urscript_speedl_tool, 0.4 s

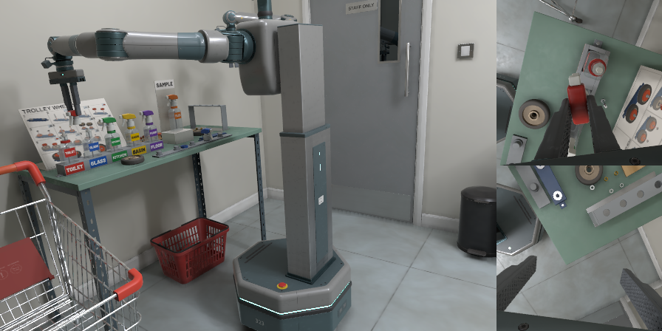R -84 5 2229, 0 100 0, -27 0 96, 125. L -718 138 1515, 1 100 1, -98 1 19, 23. Base. Camera 1222, -2 26 96, 100 8 0

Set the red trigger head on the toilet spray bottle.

speedl(in_tool([0.001, 0.000, 0.000, 0.00, 0.00, 0.00]), a=5) # right
rq_move(5) # right
speedl(in_tool([0.053, 0.052, 0.038, 0.02, 0.00, 0.19]), a=5) # left
rq_move(255) # left
set_base([0.000, 0.000, 0.000])
